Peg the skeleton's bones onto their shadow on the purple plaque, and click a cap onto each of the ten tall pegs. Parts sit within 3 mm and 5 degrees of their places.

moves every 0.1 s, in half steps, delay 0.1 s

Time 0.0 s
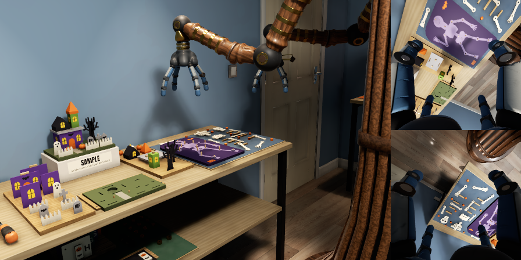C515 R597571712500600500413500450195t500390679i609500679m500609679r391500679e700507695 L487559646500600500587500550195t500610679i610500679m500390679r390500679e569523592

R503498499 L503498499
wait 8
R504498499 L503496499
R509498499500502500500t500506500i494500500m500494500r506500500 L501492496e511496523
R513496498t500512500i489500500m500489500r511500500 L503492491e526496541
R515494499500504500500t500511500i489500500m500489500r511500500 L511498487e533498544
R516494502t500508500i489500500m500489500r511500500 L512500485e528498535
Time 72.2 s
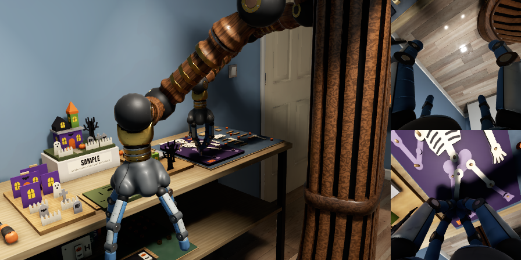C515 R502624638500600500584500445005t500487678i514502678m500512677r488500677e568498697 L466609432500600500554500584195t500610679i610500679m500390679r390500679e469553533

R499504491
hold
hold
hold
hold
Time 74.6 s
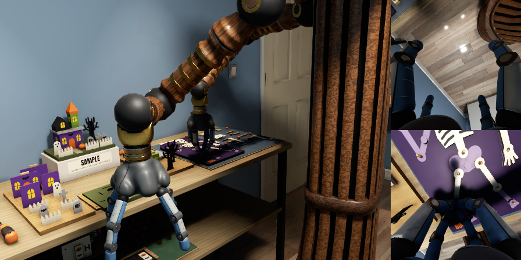C515 R502629636500600505589502455005t500487678i514502678m500511677r488499677e563501695 L466609432500600500554500584195t500610679i610500679m500390679r390500679e469553533

R502508501
Rt500505497i493498496m500495497
R504502499t500506496i492498495m500494496r507501496
hold
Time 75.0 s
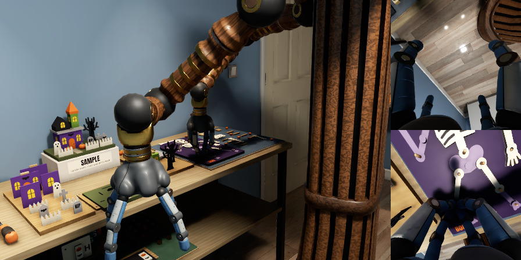C515 R502630637500600505589503455004t500487678i514502678m500511676r488499677e563502695 L466609432500600500554500584195t500610679i610500679m500390679r390500679e469553533

Ri491498495
Rm500493496r508501495
Rt500503498i495498497m500497498r504501497
Rt500496500i502498500m500505501r496501500
Rt500492501i507498501m500510503r491501502
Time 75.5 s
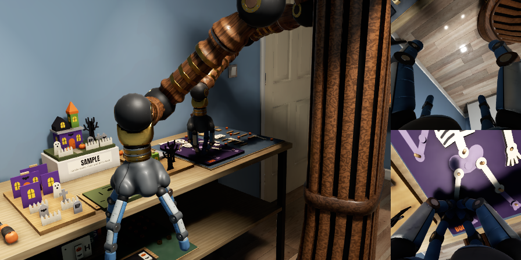C515 R502631637500600505589503455005t500487678i514502677m500511676r488499677e563502695 L466609432500600500554500584195t500610679i610500679m500390679r390500679e469553533

Rt500491501i508498502m500510503r491501502
Rt500494501r493500502
Ri503500501
hold
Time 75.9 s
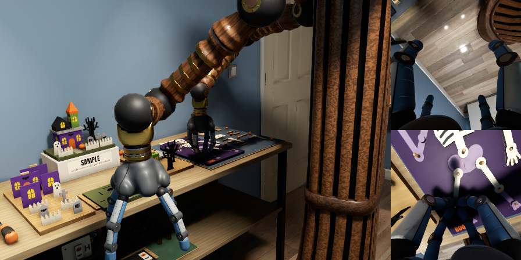C515 R502631637500600505589502454024t500477679i522500679m500521679r478500679e563502695 L466609432500600500554500584195t500610679i610500679m500390679r390500679e469553533

R501496498t500498500i503500500m500503500r497500500
R503484499t500493500i508500500m500509500r492500500
R502470505500502500500t500487500i513500500m500514500r487500500
R510464527500512500500t500484500i517500500m500517500r483500500
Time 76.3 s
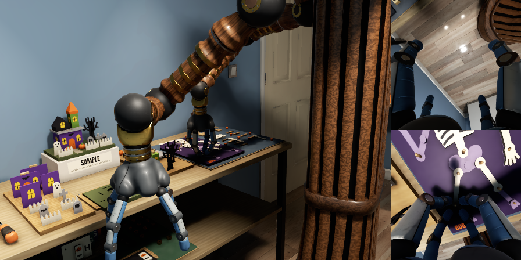C515 R502627637500600505589502454039t500470679i529500679m500529679r471500679e564500695 L466609432500600500554500584195t500610679i610500679m500390679r390500679e469553533

R517464553498522499500t500485500i517500500m500516500r483500500e543468524
R526472577497532501500t500490500m500511500e562472528
R531482594497540501500e575482529
R534492601497542501500e580490526
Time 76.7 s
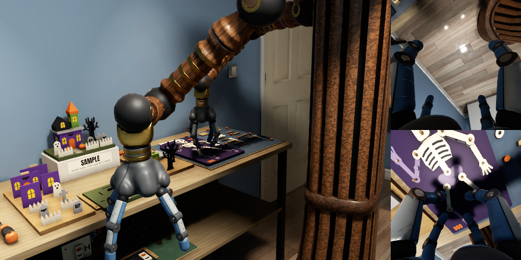C515 R507622652501600504576502435070t500455679i545500679m500544679r455500679e577494701 L466609432500600500554500584195t500610679i610500679m500390679r390500679e469553533

R534496601498542499500
R532498601500544500500
R532498601499544502500
R533500599499542502500e562498509
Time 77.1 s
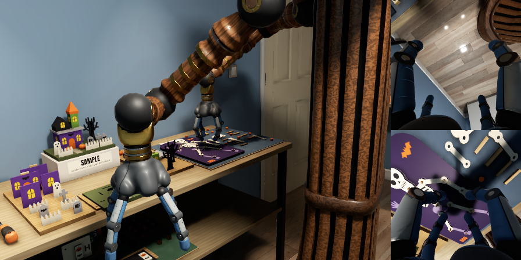C515 R514621675501600502550501414071t500455679i545500679m500545679r455500679e595493705 L466609432500600500554500584195t500610679i610500679m500390679r390500679e469553533

R533500599500542500500e553498506
R531500598500542500500e552506503
R532502596499542502500e548508502
R529504585499536502500e538506501
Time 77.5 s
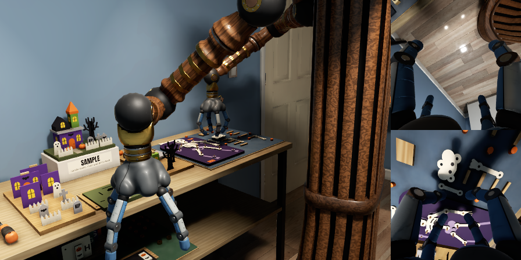C515 R521622696501600500520500402071t500455679i545500679m500545679r455500679e607493706 L466609432500600500554500584195t500610679i610500679m500390679r390500679e469553533

R525504573499530502500e523508500
R518504557502526501500e515508499
R514506543502520501500
R511504529502514501500
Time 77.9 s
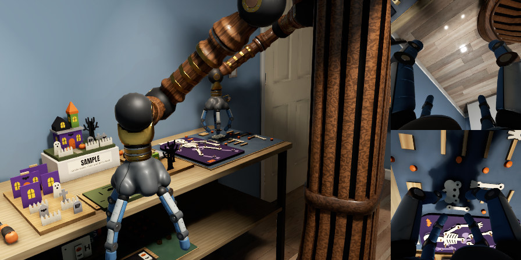C515 R526623710500600500500500400071t500455679i545500679m500545679r455500679e613495706 L466609432500600500554500584195t500610679i610500679m500390679r390500679e469553533

R508504520502510501500
R506502513500506500500
R504502506
hold
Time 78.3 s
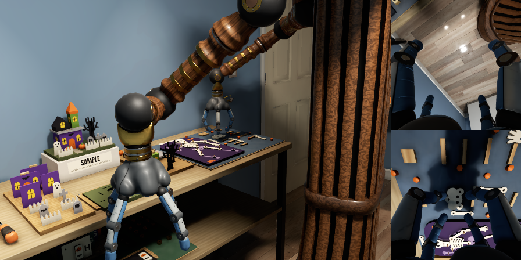C515 R527624714500600500495500400071t500455679i545500679m500545679r455500679e614496706 L466609432500600500554500584195t500610679i610500679m500390679r390500679e469553534

R501498498502500501500
hold
hold
hold
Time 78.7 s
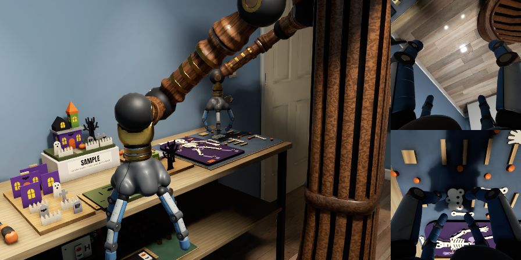C515 R527624714500600500495500400071t500455679i545500679m500545679r455500679e614496706 L466609432500600500554500584195t500610679i610500679m500390679r390500679e469553534

hold
hold
R499498496
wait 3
R501510498
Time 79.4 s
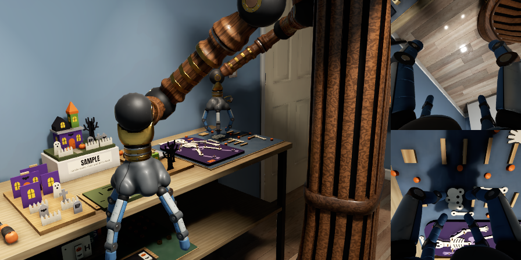C515 R527624713500600500495500400071t500455679i545500679m500545679r455500679e614496706 L466609432500600500554500584195t500610679i610500679m500390679r390500679e469553534

R501524498
R501530496
R501526496
R501518498
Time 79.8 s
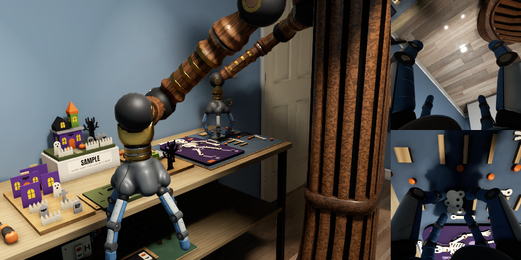C515 R527630713500600500495500400071t500455679i545500679m500545679r455500679e613501705 L466609432500600500554500584195t500610679i610500679m500390679r390500679e469553534

R501510498
hold
hold
Rt500503500i497500500m500497500r502500500
Rt500509500i492500500m500492500r508500500
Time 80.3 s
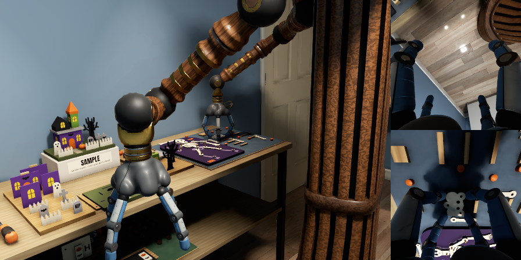C515 R527632713500600500495500400070t500455679i545500679m500545679r455500679e612502705 L466609432500600500554500584195t500610679i610500679m500390679r390500679e469553533

Rt500502500i499500500m500499500r501500500
Rt500503498i494500498m500494498r506500498
Rt500506498i490500497m500490497r509500497
hold
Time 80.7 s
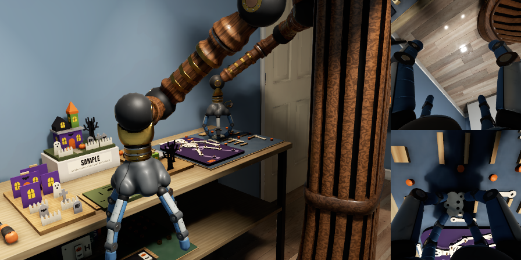C515 R527632713500600500495500400057t500461678i539500678m500538678r460500678e612502705 L466609432500600500554500584195t500610679i610500679m500390679r390500679e469553534

Rt500505499i491500498m500492498r508500498
Rt500505498i492499497m499491497r509500497
Rt500506498i491498497m499490497r510500497
R501498498m498490496
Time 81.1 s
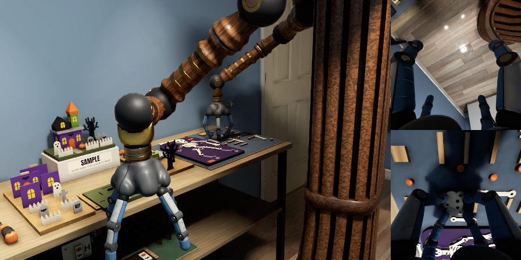C515 R527632713500600500495500400056t500462678i534503677m502537678r462500678e612501705 L466609432500600500554500584195t500610679i610500679m500390679r390500679e469553534

R501488498e493490502
R501474496
R496462488t500507498i496499499m497490497r509503497
R489456477t500504499i497500499m500495499
